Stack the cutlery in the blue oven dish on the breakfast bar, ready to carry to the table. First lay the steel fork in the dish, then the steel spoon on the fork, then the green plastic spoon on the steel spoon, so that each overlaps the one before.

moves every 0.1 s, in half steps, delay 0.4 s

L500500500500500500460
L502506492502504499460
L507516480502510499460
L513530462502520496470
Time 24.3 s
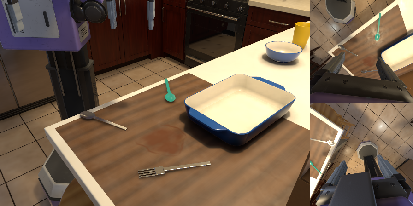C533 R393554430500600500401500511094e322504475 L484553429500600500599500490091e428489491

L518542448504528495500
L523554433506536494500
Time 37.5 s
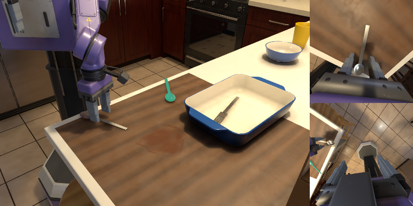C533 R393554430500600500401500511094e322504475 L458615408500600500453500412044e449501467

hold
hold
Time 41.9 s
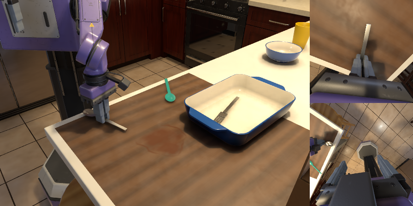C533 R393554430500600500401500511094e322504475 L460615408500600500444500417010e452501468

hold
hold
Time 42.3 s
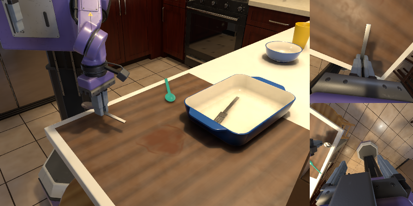C533 R393554430500600500401500511094e322504475 L459609408500600500444500417010e452498470

L505492501500498500500
L515480502500494500500
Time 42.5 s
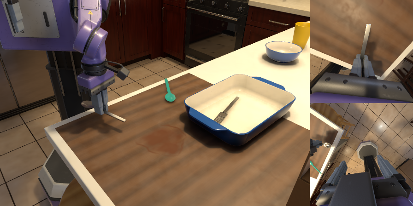C533 R393554430500600500401500511094e322504475 L459609408500600500444500417010e452498471

L534468503500484500500
L552464506500476500500e507490517
L572466508500468500500
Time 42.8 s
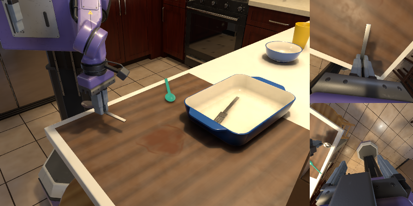C533 R393554430500600500401500511094e322504475 L460609408500600500445500417010e452498471

L586470512500462500500
L597474510500456500500
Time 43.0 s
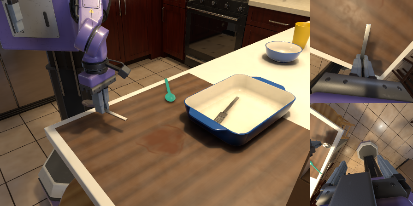C533 R393554430500600500401500511094e322504475 L462607408500600500447500415010e453498472

L602476511500454500500
L604480510500452500500
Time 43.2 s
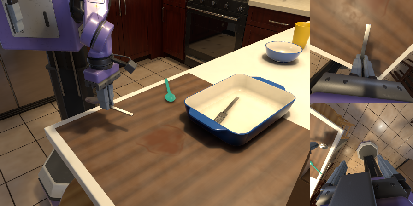C533 R393554430500600500401500511094e322504475 L467604409500600500454500411010e454497473

L604480510500452500500
L604482510502452499500e524512493
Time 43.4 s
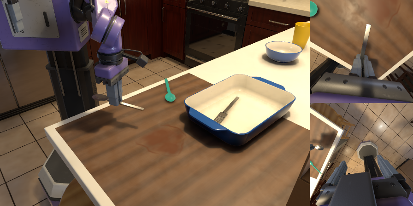C533 R393554430500600500401500511094e322504475 L477601410499600500469500405010e456496475

L603484513502452499500e524514490
L603486513502454499500e526516489
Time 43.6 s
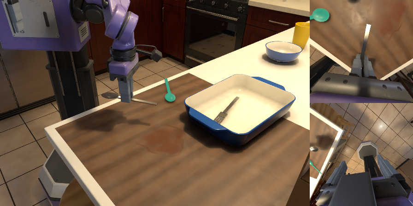C533 R393554430500600500401500511094e322504475 L486599411499600500482499402010e459497475

L602486511500454500500
L604488510500454500500
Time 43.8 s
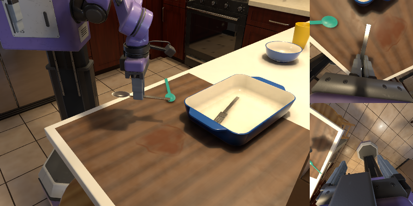C533 R393554430500600500401500511094e322504475 L494598412499600500496500400010e461498475

L605490512499452498500
L605490512499452498500
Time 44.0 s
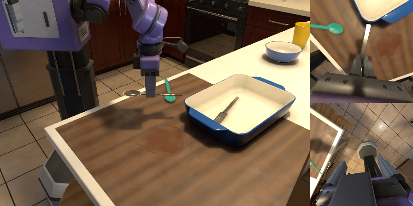C533 R393554430500600500401500511094e322504475 L501597413499600500506500400010e463499474

L603492513499452498500
L602496511500454500500
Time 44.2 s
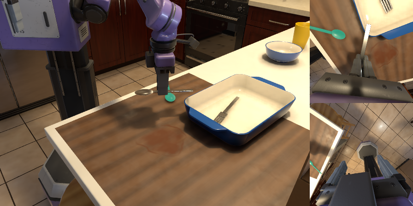C533 R393554430500600500401500511094e322504475 L511596414499600500523500403010e467501473

L602500511500454500500
L604506510500454500500
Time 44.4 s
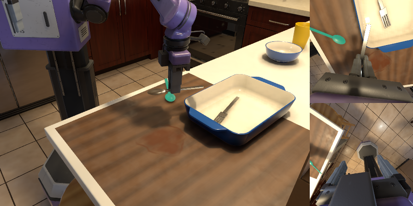C533 R393554430500600500401500511094e322504475 L520595415499600500536500407010e470503472

L604512510499452498500
L602524511499452498500
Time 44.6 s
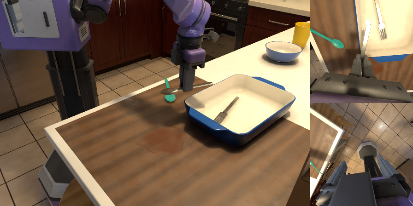C533 R393554430500600500401500511094e322504475 L527594415499600500545500411010e474506472

L599540511499454498500
L584558508500462500500
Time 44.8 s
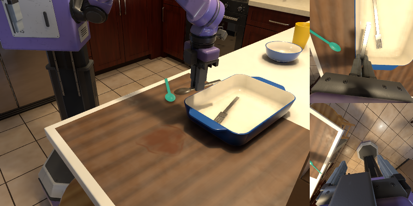C533 R393554430500600500401500511094e322504475 L537595417499600500560500420010e479510470

L562572507500472500500e539576484
L537574504499484498500
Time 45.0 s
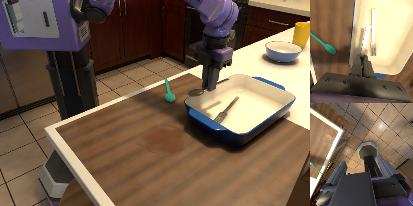C533 R393554430500600500401500511094e322504475 L546597417499600499570500429010e484515469

L517564501499492498500
L504548500
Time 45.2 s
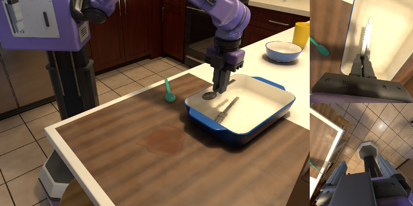C533 R393554430500600500401500511094e322504475 L553602418499600500578501437010e489522468

L500532500
L500522500
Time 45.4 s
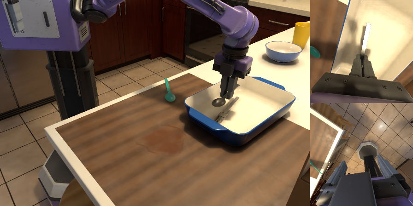C533 R393554430500600500401500511094e322504475 L556607419499600500580501440010e492528467

L500514500
L500510500
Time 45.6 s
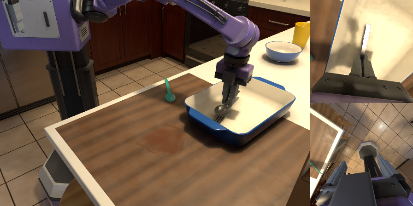C533 R393554430500600500401500511094e322504475 L557612419499600499581500441010e492530466

hold
hold
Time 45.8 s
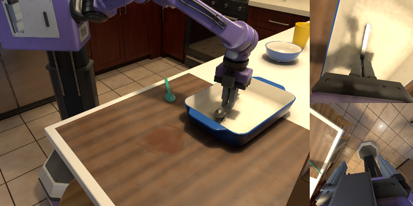C533 R393554430500600500401500511094e322504475 L557614419499600499581500441010e493531465

hold
L500498500500500500514
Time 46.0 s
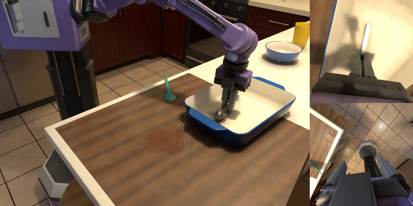C533 R393554430500600500401500511094e322504475 L557615419499600499581500441010e493532465

hold
hold
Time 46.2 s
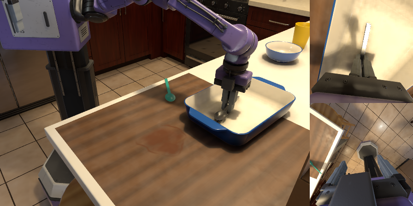C533 R393554430500600500401500511094e322504475 L557615419499600499581500441010e493532465

L498500501
L498498501
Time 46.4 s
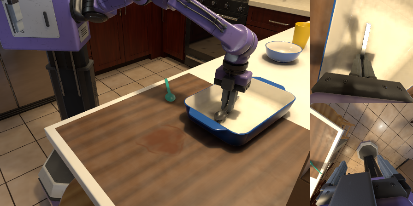C533 R393554430500600500401500511094e322504475 L557615419499600499581500441024e493532465

L498482501
L497460502500498500500
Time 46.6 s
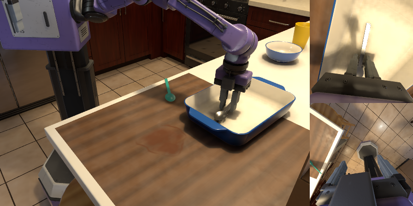C533 R393554430500600500401500511094e322504475 L557615419499600499581500441024e493532465

L492438507500496500500
L482422513500492500500
L461418528500484500500
